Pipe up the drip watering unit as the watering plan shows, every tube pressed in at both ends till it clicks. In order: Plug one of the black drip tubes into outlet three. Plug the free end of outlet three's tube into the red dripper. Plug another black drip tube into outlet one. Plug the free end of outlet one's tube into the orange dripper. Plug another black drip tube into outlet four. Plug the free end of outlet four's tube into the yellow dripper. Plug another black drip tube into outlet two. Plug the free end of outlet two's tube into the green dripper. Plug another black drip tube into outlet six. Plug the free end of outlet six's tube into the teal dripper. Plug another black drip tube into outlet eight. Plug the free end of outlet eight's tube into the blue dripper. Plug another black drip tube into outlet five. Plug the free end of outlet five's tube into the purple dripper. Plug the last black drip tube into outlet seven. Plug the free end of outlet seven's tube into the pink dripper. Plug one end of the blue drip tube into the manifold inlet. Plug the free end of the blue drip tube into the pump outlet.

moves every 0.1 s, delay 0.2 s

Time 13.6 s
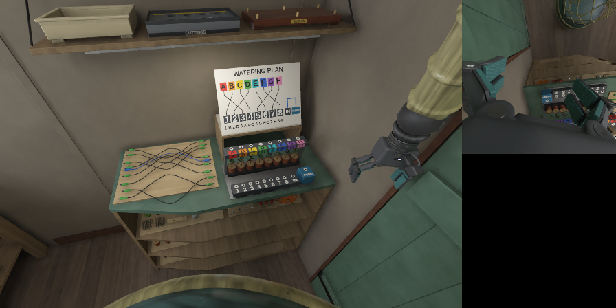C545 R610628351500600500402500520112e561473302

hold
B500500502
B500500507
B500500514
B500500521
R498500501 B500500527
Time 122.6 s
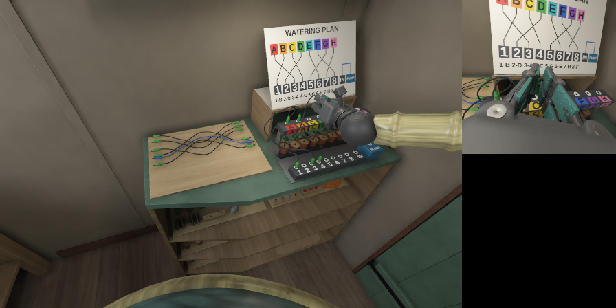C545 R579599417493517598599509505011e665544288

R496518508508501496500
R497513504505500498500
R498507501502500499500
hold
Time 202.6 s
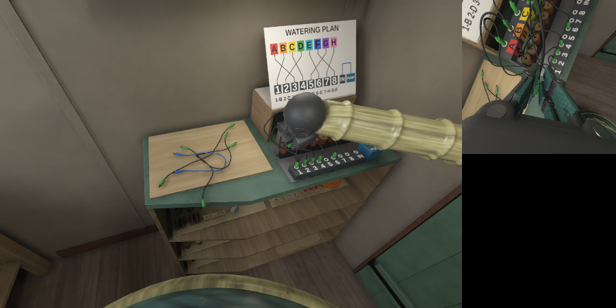C545 R559609379525575561548545424011e657575308

R536491517510490488500
R536491518510490488500
R536491518510490488500
R536491518510490488500e521504464
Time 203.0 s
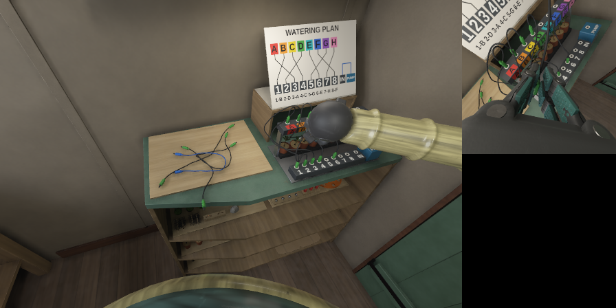C545 R575605386528561575566544440011e667573294

R536491518510490488500e519506464
R536492518510490488500e519506463
R535492519510489488500e515505465
R531492521510490488500e513506470
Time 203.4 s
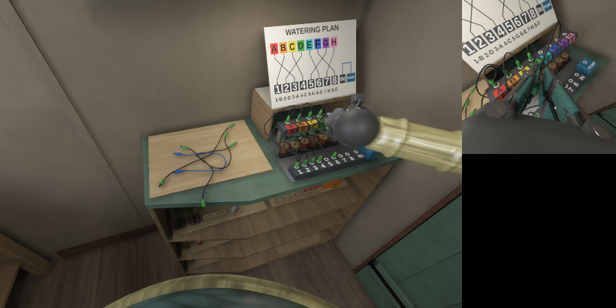C545 R589601393526546585580539454011e675575279

R527494524510490488500e508508478
R521494528511490487500
R514496531511491487500
R505498535511492487500
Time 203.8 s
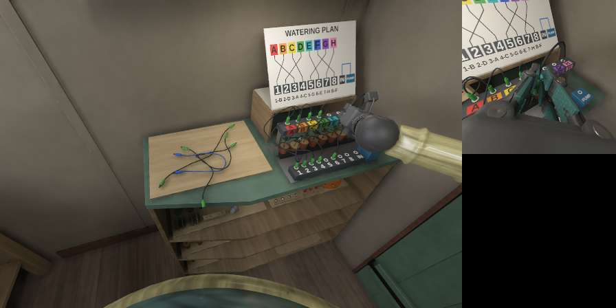C545 R602598405519526595593526474011e679577269

R497501539510492487500
R493505540510493487500
R492509538510493487500
R493516529508494490500
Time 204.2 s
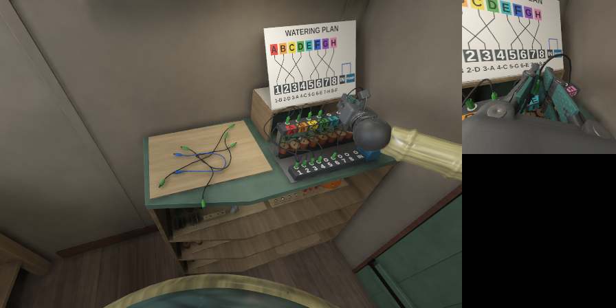C545 R602599420512511599598511486011e676580276

R495520520506496493500
R497517511
R498511505502499498500
R499506502
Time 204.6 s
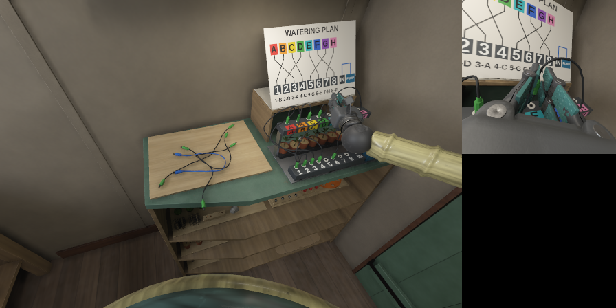C545 R600606429507501600600501493011e673585282

hold
hold
hold
R500503500
R502506500
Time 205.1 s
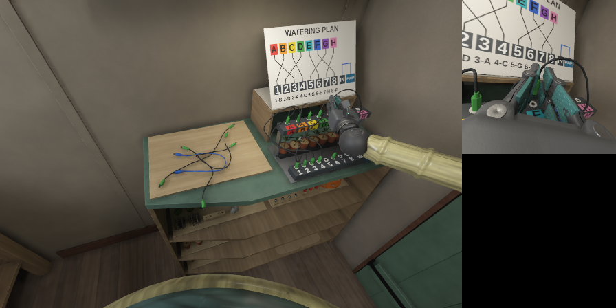C545 R600608430507500600600500493011e673587283

R502507500
R502507500
R501507499
R500506499
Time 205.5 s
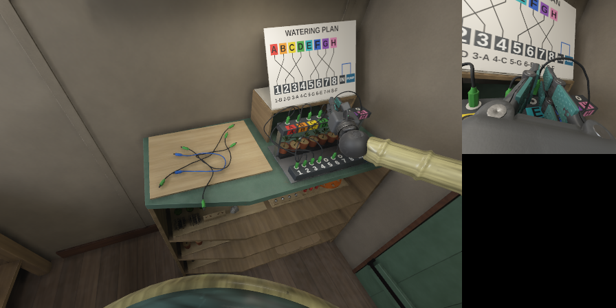C545 R601610430507500600600500493011e673588282

R499505500
R499505500
R499507501499501500500
R499508501e499507501
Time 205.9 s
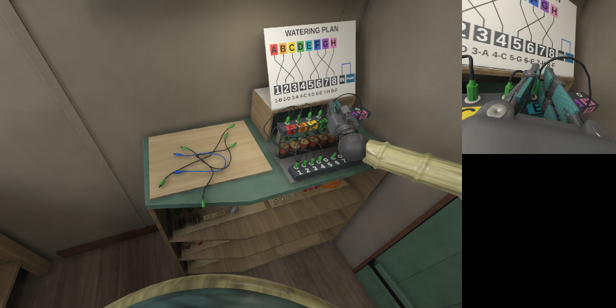C545 R601613430507499600600500493011e673589282

R499509501e499506501
R499510501e499505501
R499511501
R499512501
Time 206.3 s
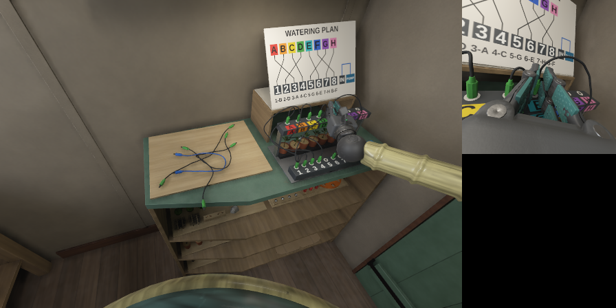C545 R601614430508499600600500492011e673591283

hold
hold
R499503500
R498499499
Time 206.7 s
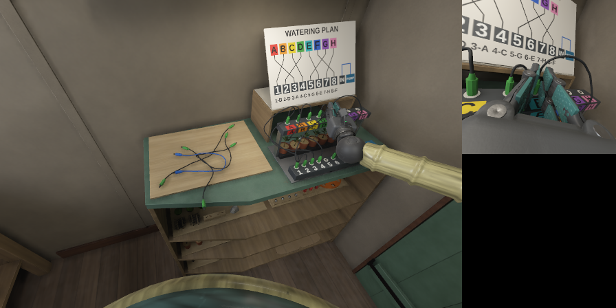C545 R601614430508499600600500492011e673591283

R498498499
hold
hold
R498499499500499500510
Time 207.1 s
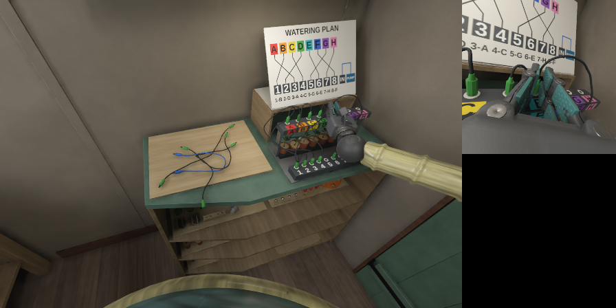C545 R601614430508500600600500492011e673590282

hold
hold
R499500500
hold
hold
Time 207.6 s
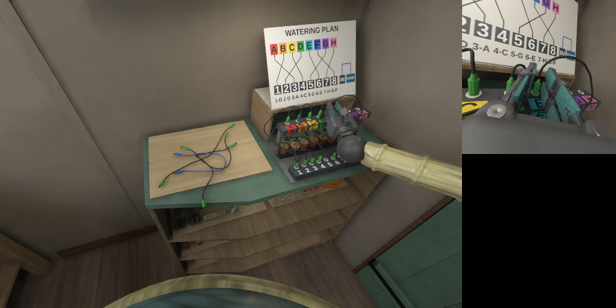C545 R601614430507500600600500493021e673590282

hold
hold
R498497484498500501500
R497494468495500502500
R495486457493500502500
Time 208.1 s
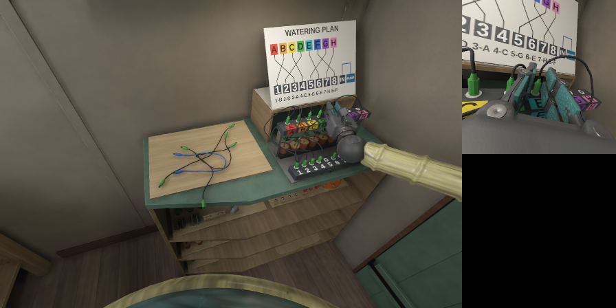C545 R600614425507503600600501493021e674590280

R492480453490500502500
R489476453488501503500
R485475455488501503500
R475479459487500503500
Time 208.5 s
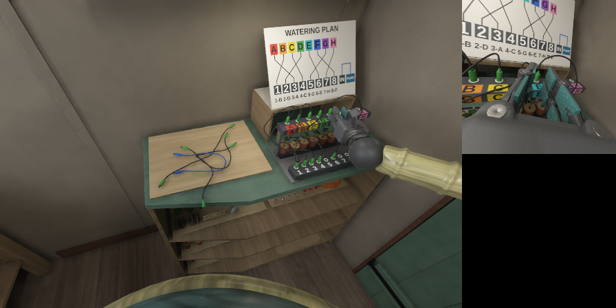C545 R598607407508515599600503492021e679581268

R465485464485500504500
R455493472485501504500e492483523
R449500479486502503500
R446505483486502503500
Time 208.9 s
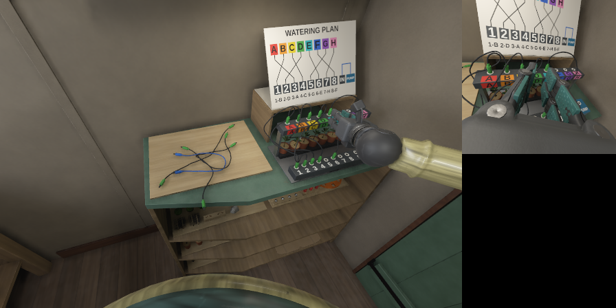C545 R584600391507535593599507490021e679572269

R446507485487501503500
R445507485487501503500
R445507486487501503500
R445507486487501503500e465489551
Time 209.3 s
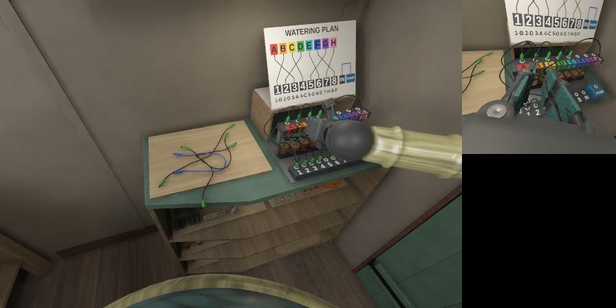C545 R558603383507555584599509486021e668565290

R446507486488501503500e462491549
R446508487488502503500e459493549
R446509488488502503505
R446512491487501502500
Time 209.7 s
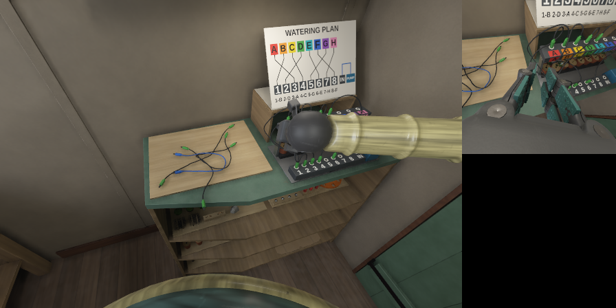C545 R538606378506567574598511482021e652561312

R446513494487501502509
R447514496488502503500e451505539
R448516498488502502505e452509536
R448518500488502502500e451510533
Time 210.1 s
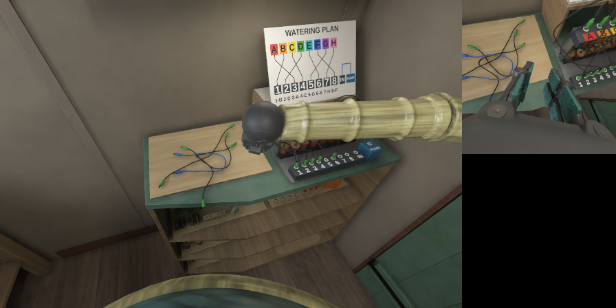C545 R515612375505580560597510477031e632560331

R448518502488502502505e452510529
R448518502488502502500e452513526
R448518502489502502506e451516524
R449518502489502503500e453516520
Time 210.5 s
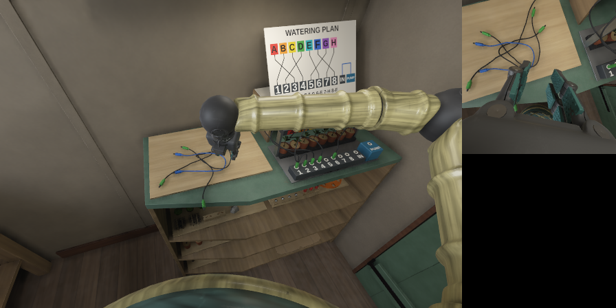C545 R489621376505591542596508472045e609565344

R449518501488502503505e453517517
R449518501488502502500e453521515
R448517502489502502505
R448518502489502502500
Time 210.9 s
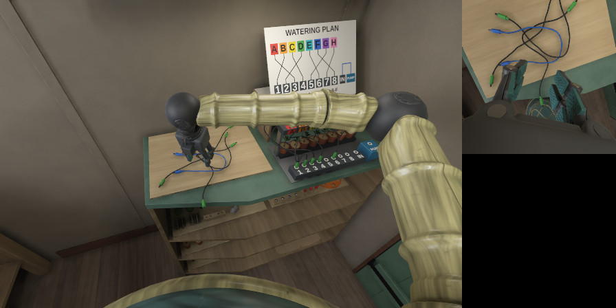C545 R470628377504596526594505468053e587573352

R450519501489502503505
R453521501490502503500e455523505
R459523502490501502500e460525502
R473526502492501502500
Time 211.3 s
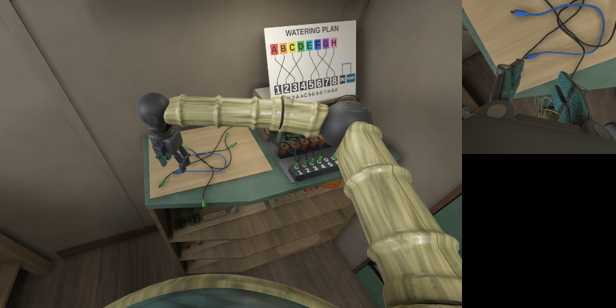C545 R445636377501600507593501464064e566580356

R486526501496501502500
R496523499498501501500
R500512501
R500506500
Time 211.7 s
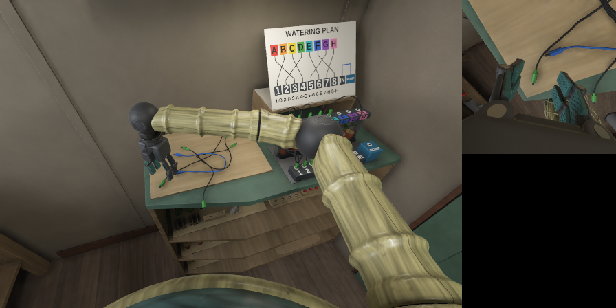C545 R439648378500600500592500462064e557590356

R500503500
R501501500
hold
hold
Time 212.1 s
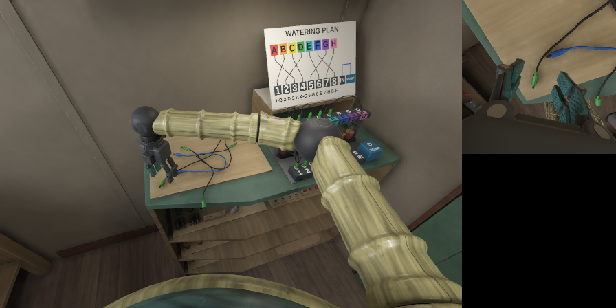C545 R439649378500600500593500462064e558591356

hold
hold
R500500500499500500500
R501500500
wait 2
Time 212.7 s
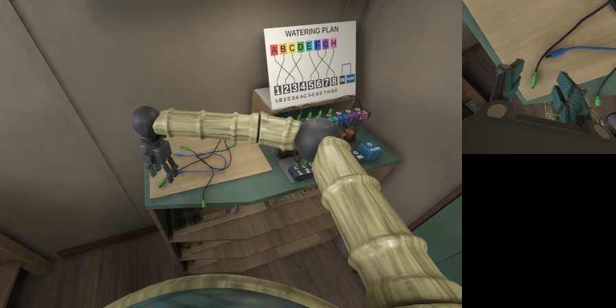C545 R439649378500600499593500462064e558591356

hold
R498505501501496500487
R496511502501492500481
R496514502500493500500
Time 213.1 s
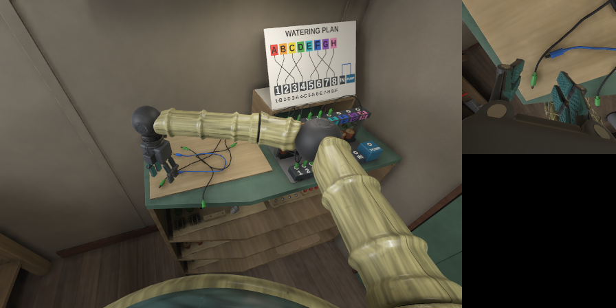C545 R439651378500600500594500466050e558591356

R497513501500496500500
R499510500
R500506500501499500500
R500504500
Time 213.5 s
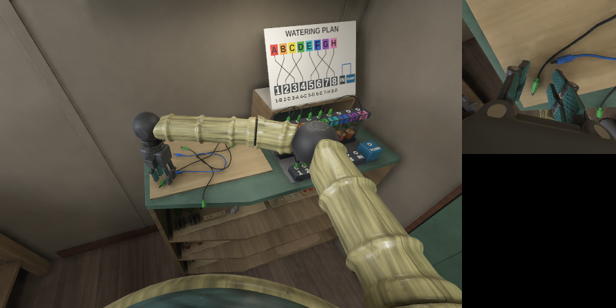C545 R438656379500600500596500471045e556594355

hold
hold
R500501500500500500460
R500501500500500500490
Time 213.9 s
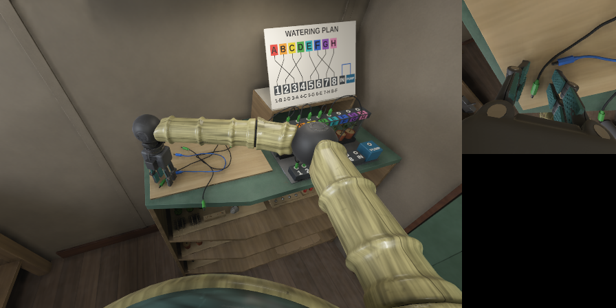C545 R438657379500600501596500472045e556594355

R500501500500500500490
R500502500500500500490
R500502500500500500490
R500502500500500500476
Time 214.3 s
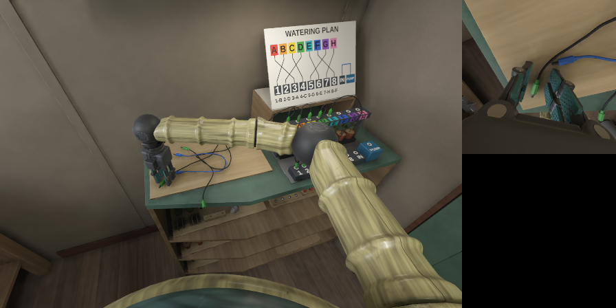C545 R438656379500600501596500472024e556594356

hold
hold
hold
R499501500
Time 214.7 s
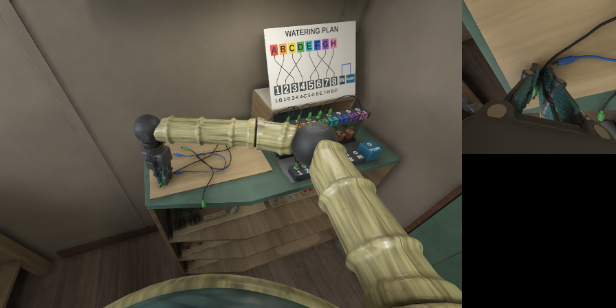C545 R438657379500600501596500472011e556594356

hold
hold
R501486504502498500500e502494501
R503470509504496501500e505484502
R506457510507493502500e511475502
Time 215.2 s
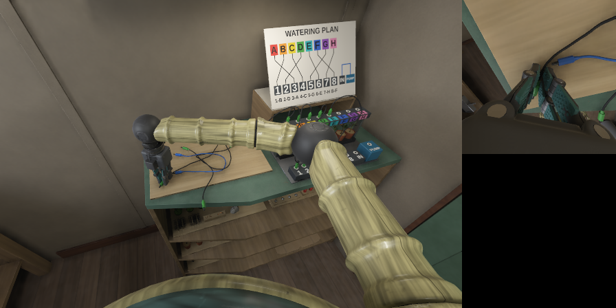C545 R438654379500600502596500473010e557593356

R510451509509491503500
R513450509511490503500
R514449508511489502500
R515450507511489502500e525470497
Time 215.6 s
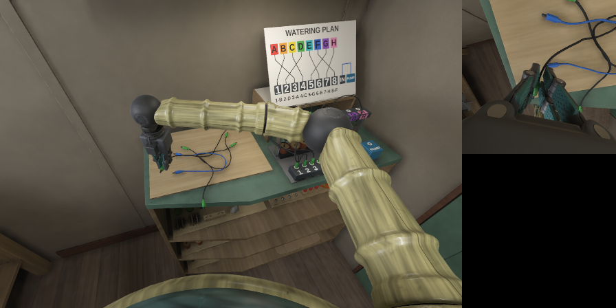C545 R442634384495599515599507486010e564580356

R515449506511489503500e527474496
R516449507511488503500e526474495
R515449508512488502500e526474494
R515451507512489502500
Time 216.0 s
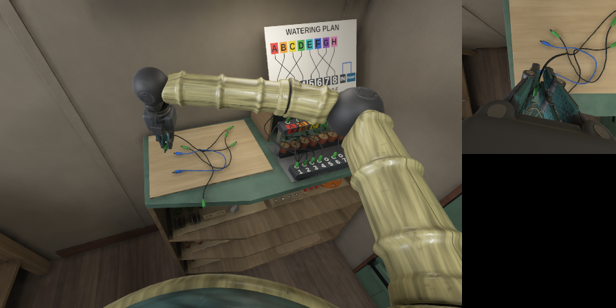C545 R449611387487595530599512505010e575567354

R515450507511489503500
R516450506511489503500
R516449506511489503500e527482490
R516449506512489503500e527486490
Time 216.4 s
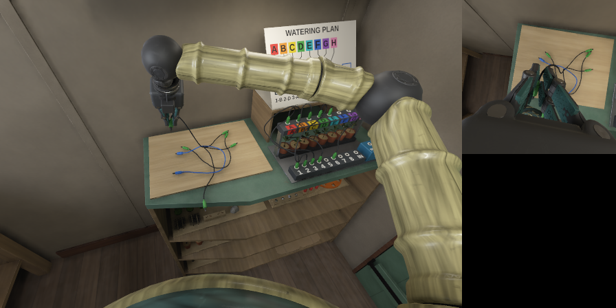C545 R457586390476586545596513526010e587557351

R516450507512489503500e527487489
R516450507512489503500e527486488
R516450506511489503500e527489488
R516450506512488503500e526491488
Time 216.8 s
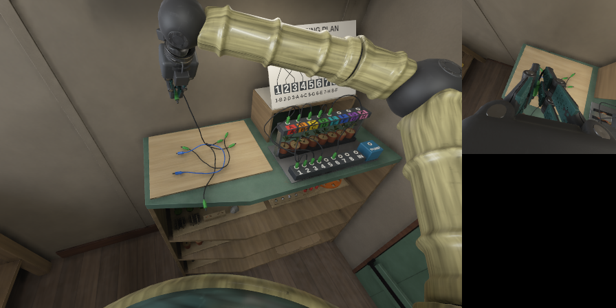C545 R463567392466577553590511542010e599550346

R516450506512488503500e523494489
R516452506511489503500e523496489
R515455505511490503500e520497490
R512461504510491502500
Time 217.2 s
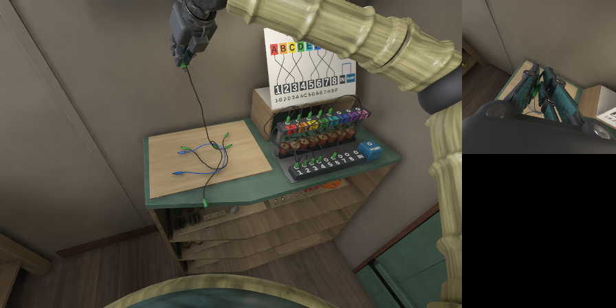C545 R470545395453566558581506559010e609547341

R510469504507493502500
R506480503505495502500
R504487502503497501500
R502494501
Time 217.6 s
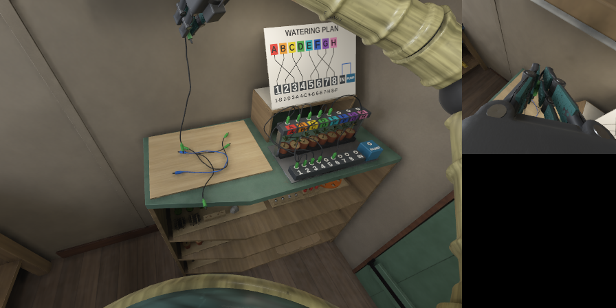C545 R475531396444558560573500568010e614546338

hold
hold
hold
hold
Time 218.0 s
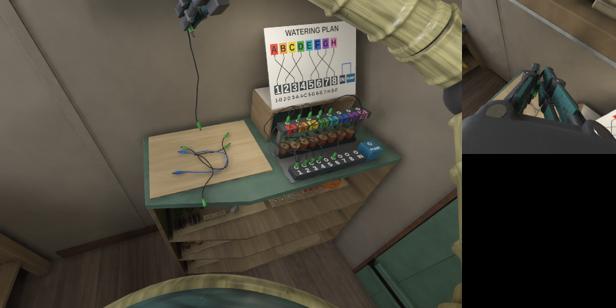C545 R475530397444557560573500568010e615545337

hold
hold
hold
hold
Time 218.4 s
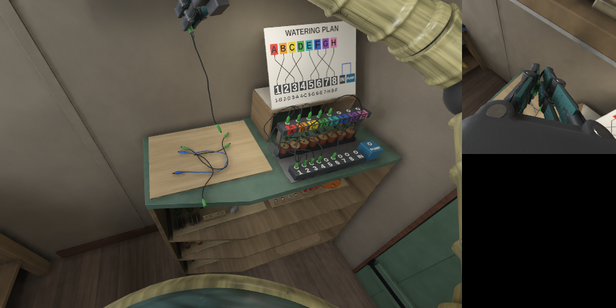C545 R475530397444557560573500568010e615545337

hold
hold
hold
hold
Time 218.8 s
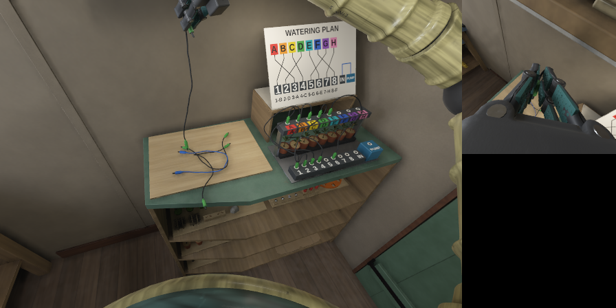C545 R475530397444557560573500568010e615545337

hold
hold
hold
hold
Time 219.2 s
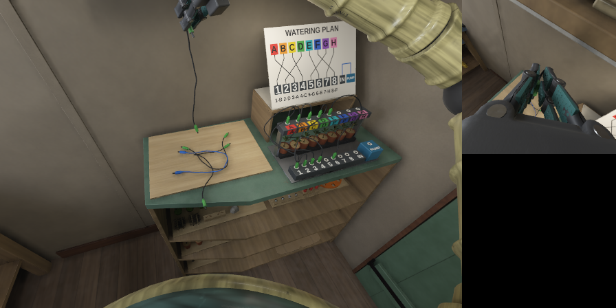C545 R475530397444557560573500568010e615545337

hold
hold
hold
hold
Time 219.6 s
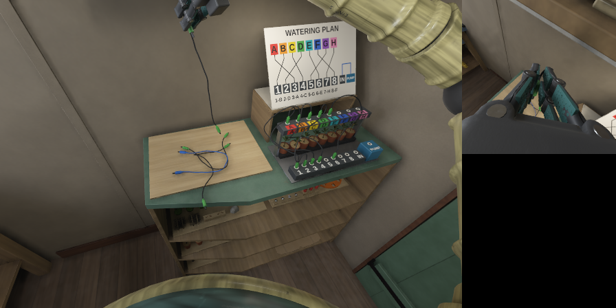C545 R475530397444557560573500568010e615545337

hold
hold
hold
hold
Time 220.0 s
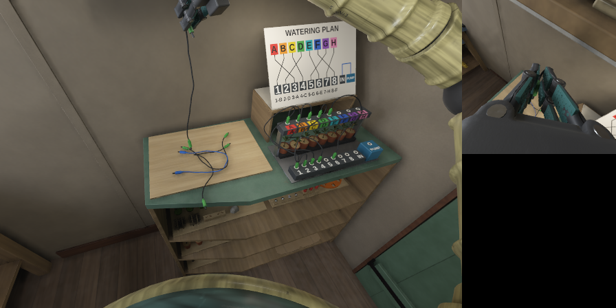C545 R475530397444557560573500568010e615545337

hold
hold
hold
hold
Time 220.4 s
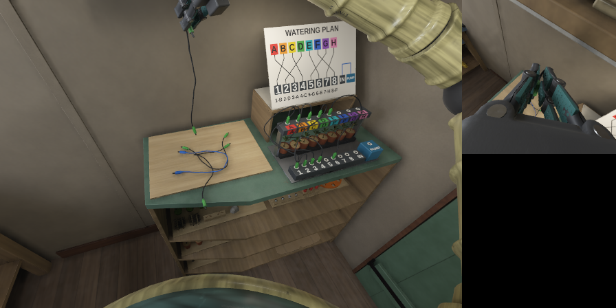C545 R475530397444557560573500568010e615545337

hold
hold
hold
hold
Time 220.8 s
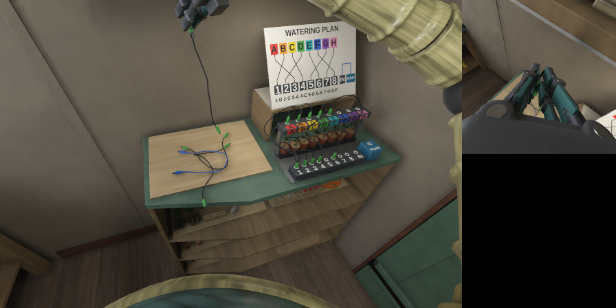C545 R475530397444557560573500568010e615545337

hold
hold
hold
hold
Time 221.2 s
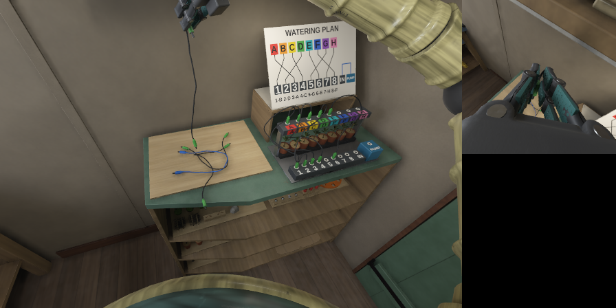C545 R475530397444557560573500568010e615545337

hold
hold
hold
hold
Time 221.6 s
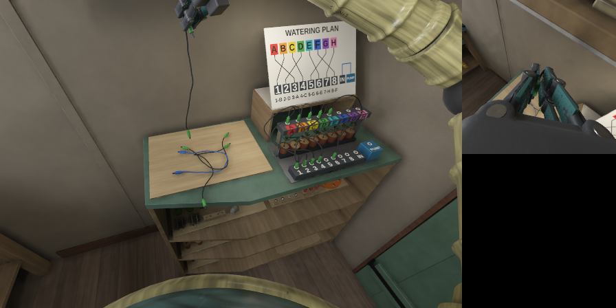C545 R475530397444557560573500568010e615545337

hold
hold
hold
hold
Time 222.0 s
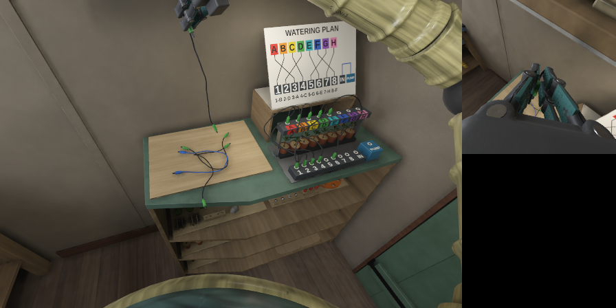C545 R475530397444557560573500568010e615545337

hold
hold
hold
hold
